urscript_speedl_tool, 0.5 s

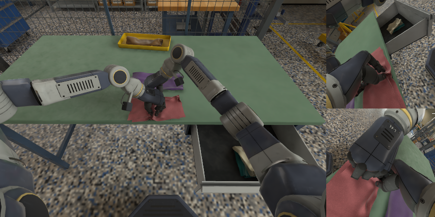R -43 504 450, -2 100 0, -99 -2 -13, 2, tips 15 34 125, 21 52 126, 4 50 126, -13 47 122, -28 49 109. L -30 504 366, 2 100 1, -99 2 -13, 4, tips 14 -31 125, 21 -47 124, 4 -53 126, -13 -49 122, -28 -49 110. Base. Head 0 52. Camera 1371, 0 79 61, 100 0 0

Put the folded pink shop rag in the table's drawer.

speedl(in_tool([0.000, 0.001, -0.042, 0.00, 0.00, 0.00]), a=5) # right
rq_move(255) # right
set_thumb([0.000, 0.000, 0.000]) # right
set_index([0.000, 0.000, 0.000]) # right
set_middle([0.000, 0.000, 0.000]) # right
set_ring([0.000, 0.000, 0.000]) # right
set_little([0.000, 0.000, 0.000]) # right
speedl(in_tool([-0.003, -0.002, -0.041, 0.00, 0.00, 0.00]), a=5) # left
rq_move(255) # left
set_thumb([0.000, 0.000, 0.000]) # left
set_index([0.000, 0.000, 0.000]) # left
set_middle([0.000, 0.000, 0.000]) # left
set_ring([0.000, 0.000, 0.000]) # left
set_little([0.000, 0.000, 0.000]) # left
set_base([0.000, 0.000, 0.000])
set_head([0.00, 0.00])
